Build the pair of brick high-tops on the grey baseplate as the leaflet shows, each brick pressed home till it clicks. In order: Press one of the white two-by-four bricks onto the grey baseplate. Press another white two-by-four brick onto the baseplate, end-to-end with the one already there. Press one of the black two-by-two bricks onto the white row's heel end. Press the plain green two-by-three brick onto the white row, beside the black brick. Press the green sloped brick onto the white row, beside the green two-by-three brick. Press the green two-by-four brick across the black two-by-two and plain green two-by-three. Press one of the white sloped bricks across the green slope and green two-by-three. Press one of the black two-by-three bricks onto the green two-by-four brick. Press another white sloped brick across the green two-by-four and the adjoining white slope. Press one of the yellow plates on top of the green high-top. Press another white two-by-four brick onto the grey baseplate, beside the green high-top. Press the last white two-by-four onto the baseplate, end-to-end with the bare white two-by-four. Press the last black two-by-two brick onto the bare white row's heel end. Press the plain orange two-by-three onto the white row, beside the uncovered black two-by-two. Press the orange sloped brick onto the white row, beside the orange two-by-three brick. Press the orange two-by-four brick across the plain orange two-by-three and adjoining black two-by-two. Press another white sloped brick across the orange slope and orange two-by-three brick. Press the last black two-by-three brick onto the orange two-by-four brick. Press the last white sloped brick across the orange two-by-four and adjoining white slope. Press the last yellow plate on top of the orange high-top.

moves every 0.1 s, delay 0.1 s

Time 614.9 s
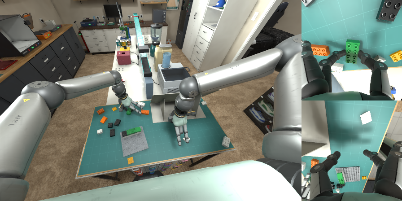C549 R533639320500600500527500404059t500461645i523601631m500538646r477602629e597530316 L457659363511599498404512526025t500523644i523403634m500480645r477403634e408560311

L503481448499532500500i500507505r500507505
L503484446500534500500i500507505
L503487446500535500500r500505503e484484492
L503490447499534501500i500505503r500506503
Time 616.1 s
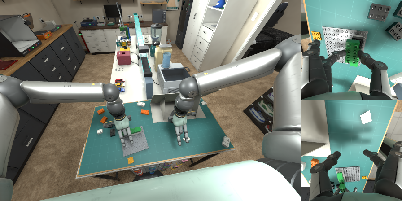C549 R533639320500600500527500404059t500461645i523601631m500538646r477602629e597530317 L458650318503599488471512595024t500522644i523416643m500480645r477419644e393549304

Li500498499r500503501
Li500499499
hold
Li500498499
Li500501500
hold
Li500499499
Li500501500
Li500503501
hold
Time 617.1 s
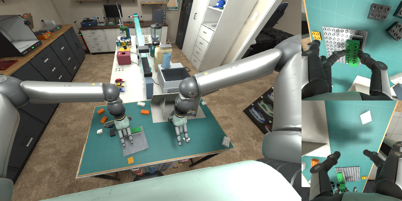C549 R533639320500600500527500404059t500461645i523601631m500538646r477602629e597530317 L458650318503599488471512595024t500522644i523418644m500480645r477422645e393549304

hold
Li500502501
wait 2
L498504503502501501500
L497508507503501501500
L498507505
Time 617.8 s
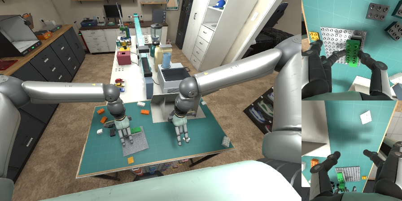C549 R533639320500600500527500404059t500461645i523601631m500538646r477602629e597530317 L458652320502599490472510595024t500522644i523422645m500480645r477422645e393550305

L499505502501500500500
hold
L500500500
L501500500
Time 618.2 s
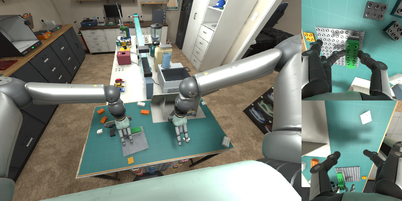C549 R533639320500600500527500404059t500461645i523601631m500538646r477602629e597530317 L458654321502600491472509595024t500522644i523422645m500480645r477422645e393551305

L502500499
L501500497
L499500496
L498500497
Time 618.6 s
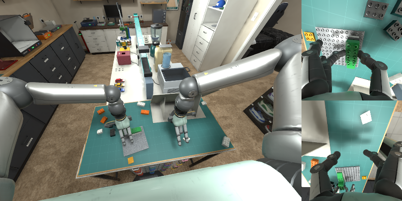C549 R533639320500600500527500404059t500461645i523601631m500538646r477602629e597530317 L458654321502600491472509595024t500522644i523422645m500480645r477422645e394551305

L497501499
L498504500
L500508500
L500511500
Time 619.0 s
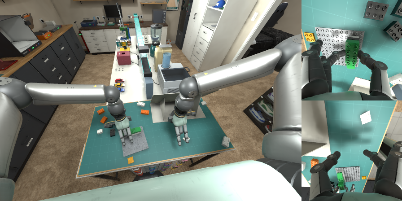C549 R533639320500600500527500404059t500461645i523601631m500538646r477602629e596530317 L457654321502600491472509595024t500522644i523422645m500479645r477422645e393552305

L500514500
L500512499
hold
L500510498
hold
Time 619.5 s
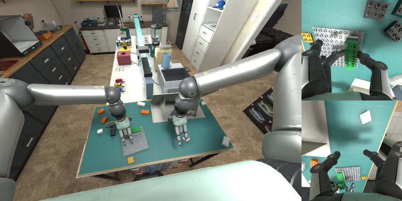C549 R533639321500600500527500404059t500461645i523601631m500538646r477602629e596530318 L458656322502600492472509595024t500520642i523422645m500478645r477422645e394553306

L500509498t500479492m500536483
L500506498t500493498m500514496
L500504498t500501500m500501500
R500499500 L500502498m500501500
L500500497t500501500m500501500
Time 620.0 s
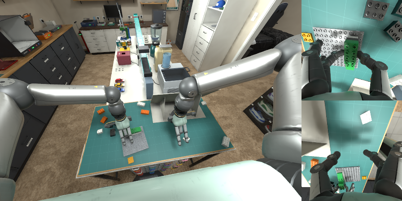C549 R533639320500600500527500404059t500461645i523601631m500538646r477602629e597530317 L457655322502600491472509595026t500520642i523422645m500476646r477422645e394553305

L500498497t500501500m500501500
L500498498t500502500m500498500
L500498499t500508501i500492496m500494500r500492496
L500496499t500515502i500485491m500488500r500484491
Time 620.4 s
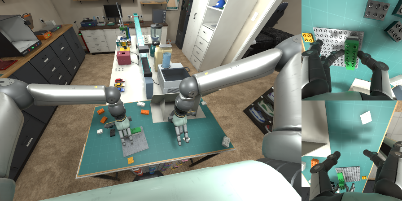C549 R533639320500600500527500404059t500461645i523601631m500538646r477602629e597530317 L457655321502600491472509595031t500523643i523422645m500475646r477422645e393552305

L499489501500498500500t500517502i500484491m500488500r500483490e500490500
L498482505500493500500t500512501i500485490r500485490
L494480514501482500500i500489492r500489492
L490481524501471501500i500492494e498484498
